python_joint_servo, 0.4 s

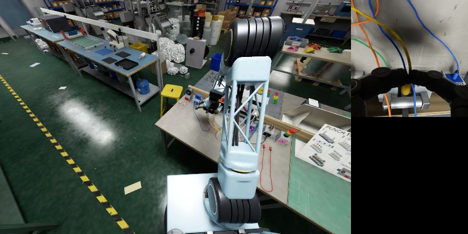R joints 2 34 -10 115 17 16 -79, 716 -122 151, 28 -6 -96, 58 81 11, 0, tips 0 -14 158, 30 102 172, 0 8 161, -30 103 172. Torso joints 544. Base. Camera 17 200 902, 65 -3 -76, -5 -100 0
arm.servo_j([0.043, 0.588, -0.169, 2.009, 0.301, 0.275, -1.387])
arm.gripper.move(0.000)
arm.move_thumb(0.000, -0.014, 0.158)
arm.move_index(0.030, 0.102, 0.172)
arm.move_middle(0.000, 0.008, 0.161)
arm.move_ring(-0.030, 0.103, 0.172)
torso.move(0.544)
base.move(0.000, 0.000, 0.000)

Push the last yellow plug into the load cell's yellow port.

arm.servo_j([-0.006, 0.725, -0.150, 1.876, 0.319, 0.263, -1.357])
arm.move_thumb(0.000, -0.011, 0.156)
arm.move_index(0.030, 0.102, 0.173)
arm.move_middle(0.000, 0.003, 0.157)
arm.move_ring(-0.030, 0.102, 0.173)
